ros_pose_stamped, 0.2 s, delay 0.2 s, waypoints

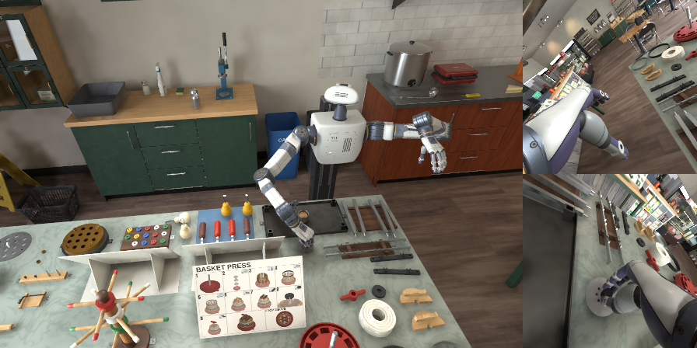R 633 -299 35, 0 1 -100, 50 87 1, 13, tips 16 34 125, 22 63 128, 4 61 128, -10 40 66, -21 39 60. L 499 300 351, 26 2 -97, -96 -8 -26, 96, tips 15 12 123, 21 -106 124, 4 -106 125, -13 -107 122, -28 -104 102. Base. Camera 1623 -580 1274, -78 6 -62, 10 99 -3
right_pose: {position: {x: 0.6333, y: -0.2985, z: 0.0353}, orientation: {x: 0.258, y: 0.966, z: 0.004, w: 0.001}}
right_gripper: {position: 0.0129}
right_thumb: {thumb_x: 0.0157, thumb_y: 0.0341, thumb_z: 0.1254}
right_index: {index_x: 0.0220, index_y: 0.0627, index_z: 0.1278}
right_middle: {middle_x: 0.0035, middle_y: 0.0612, middle_z: 0.1276}
right_ring: {ring_x: -0.0099, ring_y: 0.0400, ring_z: 0.0658}
right_little: {little_x: -0.0213, little_y: 0.0392, little_z: 0.0595}
left_pose: {position: {x: 0.4992, y: 0.3003, z: 0.3513}, orientation: {x: -0.730, y: 0.671, z: -0.089, w: 0.097}}
left_gripper: {position: 0.0960}
left_thumb: {thumb_x: 0.0151, thumb_y: 0.0120, thumb_z: 0.1231}
left_index: {index_x: 0.0211, index_y: -0.1057, index_z: 0.1242}
left_middle: {middle_x: 0.0040, middle_y: -0.1062, middle_z: 0.1253}
left_ring: {ring_x: -0.0125, ring_y: -0.1069, ring_z: 0.1216}
left_little: {little_x: -0.0281, little_y: -0.1044, little_z: 0.1022}
base: {forward: 0.0000, left: 0.0000, turn_left: 0.000}

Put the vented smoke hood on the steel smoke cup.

right_pose: {position: {x: 0.6202, y: -0.2962, z: 0.0730}, orientation: {x: 0.258, y: 0.966, z: -0.003, w: -0.001}}
right_gripper: {position: 0.0000}
right_thumb: {thumb_x: 0.0143, thumb_y: 0.0525, thumb_z: 0.1188}
right_index: {index_x: 0.0211, index_y: 0.0544, index_z: 0.1258}
right_middle: {middle_x: 0.0044, middle_y: 0.0515, middle_z: 0.1239}
right_ring: {ring_x: -0.0100, ring_y: 0.0400, ring_z: 0.0659}
right_little: {little_x: -0.0210, little_y: 0.0393, little_z: 0.0596}
left_pose: {position: {x: 0.4991, y: 0.2998, z: 0.3510}, orientation: {x: -0.730, y: 0.671, z: -0.087, w: 0.097}}
